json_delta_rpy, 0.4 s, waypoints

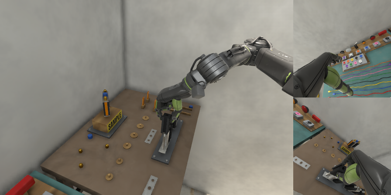R 387 -325 189, 0 -1 -100, 97 -24 0, 9, tips 15 29 124, 15 63 125, 7 45 62, -10 42 56, -22 41 51. L 511 320 382, 0 0 -100, -100 0 0, 96, tips 15 12 123, 21 -106 124, 4 -106 125, -13 -107 122, -28 -104 102. Base. Camera 401 137 547, 11 -85 -52, -99 -14 3

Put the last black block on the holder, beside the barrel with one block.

{"right": {"position": {"x": -0.6, "y": -0.2, "z": -10.9}, "rotation": {"roll": -0.3, "pitch": -0.3, "yaw": -0.4}, "grip": 0.00, "thumb": {"thumb_x": 2.3, "thumb_y": 18.9, "thumb_z": -6.4}, "index": {"index_x": 3.1, "index_y": -18.4, "index_z": -6.6}, "middle": {"middle_x": 0.0, "middle_y": -0.8, "middle_z": 0.6}, "ring": {"ring_x": -0.2, "ring_y": 0.3, "ring_z": -0.4}, "little": {"little_x": 0.7, "little_y": -0.9, "little_z": 0.8}}, "left": {"position": {"x": 0.1, "y": 0.1, "z": 0.0}}, "base": {"forward": 0.0, "left": 0.1, "turn_left": 0.0}}
